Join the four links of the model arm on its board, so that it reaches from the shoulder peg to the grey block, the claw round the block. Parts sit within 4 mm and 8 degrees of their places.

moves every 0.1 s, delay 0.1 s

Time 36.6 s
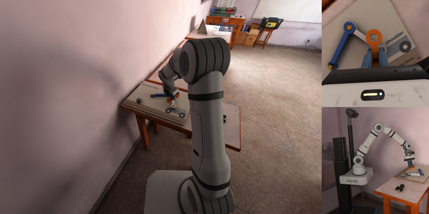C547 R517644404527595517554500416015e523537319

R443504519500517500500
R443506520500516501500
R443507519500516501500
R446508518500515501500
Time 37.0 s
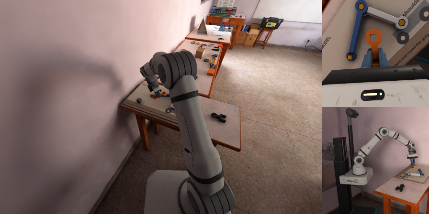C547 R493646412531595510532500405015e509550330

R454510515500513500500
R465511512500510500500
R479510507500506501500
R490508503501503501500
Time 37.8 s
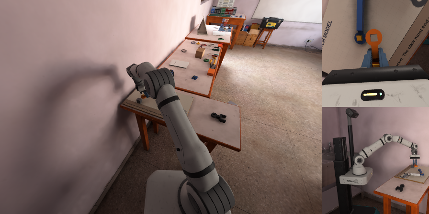C547 R476652417531595505516500401015e499565337

hold
R500500502
R500501506
R500503512
R499505518
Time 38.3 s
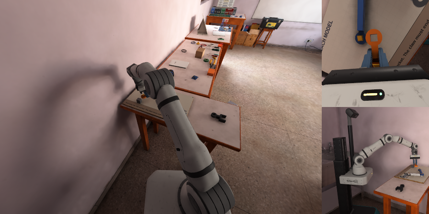C547 R476653419531595505516500401015e499567339

R499506521
R499507521
R499509515
R500510508
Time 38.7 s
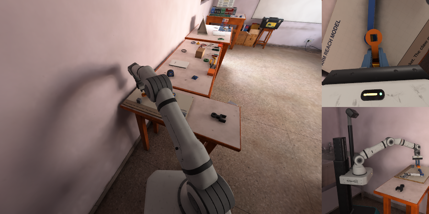C547 R476655428531595505516500401015e498578344

R500508503
R500505501
R500504500
R500504500
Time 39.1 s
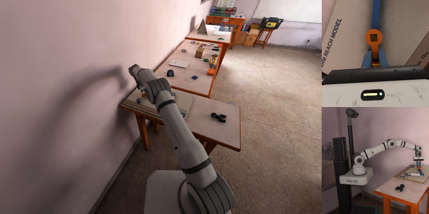C547 R476659429531595505516500401015e497580345

R500505500
R500505500
R499505500
R499505500
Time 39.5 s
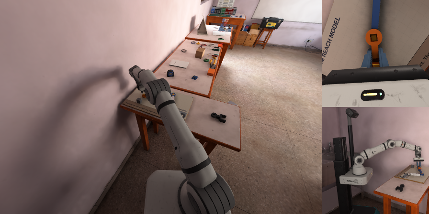C547 R476661429531595505516500401015e497581345

R499504500
R500503500
hold
hold
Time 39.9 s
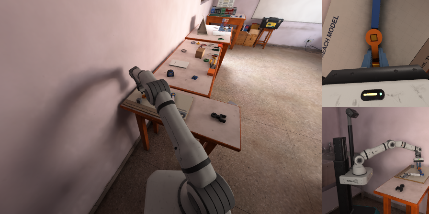C547 R475662429532595505516500401015e497582346

R500501500500500500515
hold
hold
R500499500500500501500
